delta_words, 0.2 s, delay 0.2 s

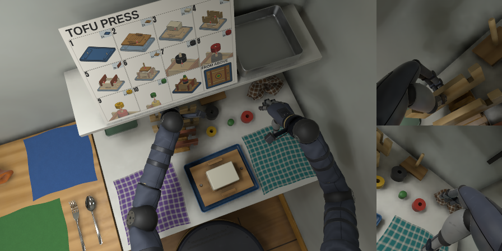R 303 1005 328, 0 100 0, -33 0 94, 96, tips 15 -12 123, 21 106 124, 4 106 125, -13 107 122, -28 104 102. L -51 1074 394, -1 100 3, 19 3 -98, 6, tips 14 -36 124, 20 -57 126, 5 -56 124, -10 -42 57, -22 -42 51. Base. Camera 1180, 1 96 30, 100 -1 0

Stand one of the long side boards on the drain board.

R right 0 tipaway 0 L right 2 up 38 near 3 tipaway 7 tipleft 1 close 6t506468485i499519492m500514493r500500500l501501501
